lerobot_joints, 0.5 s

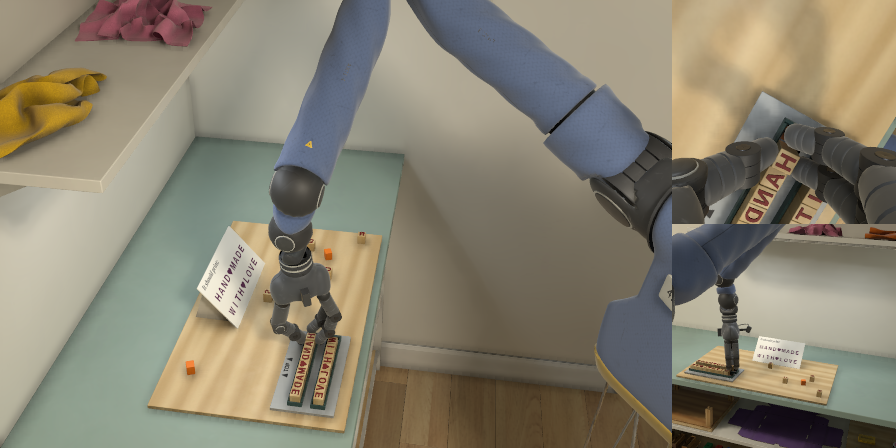R joints -37 131 8 121 -51 15 -31, 548 -519 847, -14 -5 -99, -98 14 13, 7, tips 0 -16 176, 15 10 175, -15 17 178. Torso joints 620. Base. Camera 1017 576 1920, -36 -74 -57, -90 43 1
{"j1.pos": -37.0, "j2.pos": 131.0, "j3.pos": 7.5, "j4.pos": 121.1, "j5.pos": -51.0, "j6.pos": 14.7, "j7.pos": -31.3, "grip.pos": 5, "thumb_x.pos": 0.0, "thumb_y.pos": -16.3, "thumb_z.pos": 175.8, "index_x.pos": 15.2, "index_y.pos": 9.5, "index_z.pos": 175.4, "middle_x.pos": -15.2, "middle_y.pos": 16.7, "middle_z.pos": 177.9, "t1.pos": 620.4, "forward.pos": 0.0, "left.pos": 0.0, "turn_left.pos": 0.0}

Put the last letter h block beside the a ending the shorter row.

{"j1.pos": -37.0, "j2.pos": 131.0, "j3.pos": 7.5, "j4.pos": 121.1, "j5.pos": -50.9, "j6.pos": 14.7, "j7.pos": -31.3, "grip.pos": 8, "thumb_x.pos": 0.0, "thumb_y.pos": -17.8, "thumb_z.pos": 175.8, "index_x.pos": 15.2, "index_y.pos": 12.1, "index_z.pos": 175.4, "middle_x.pos": -15.2, "middle_y.pos": 19.3, "middle_z.pos": 178.0, "t1.pos": 620.4, "forward.pos": 0.0, "left.pos": 0.0, "turn_left.pos": 0.0}
